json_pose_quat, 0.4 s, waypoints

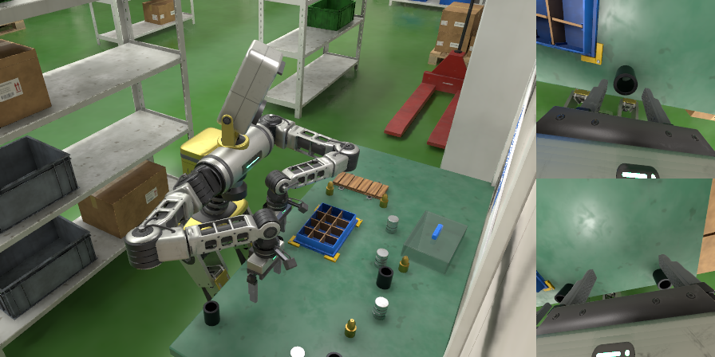R 341 -301 142, 0 0 -100, -3 -100 0, 110. L 237 -55 82, 0 0 -100, -1 -100 0, 61. Base. Camera 758 -1018 1059, -41 71 -57, 86 51 1
{"right": {"position": [0.341, -0.301, 0.142], "rotation": [0.000, 1.000, -0.013, 0.002], "gripper": 0.110}, "left": {"position": [0.237, -0.055, 0.082], "rotation": [0.000, -1.000, 0.007, -0.002], "gripper": 0.061}, "base": [0.000, 0.000, 0.000]}

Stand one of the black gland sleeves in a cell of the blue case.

{"left": {"position": [0.238, -0.055, 0.051], "rotation": [0.000, -1.000, 0.006, -0.002]}}
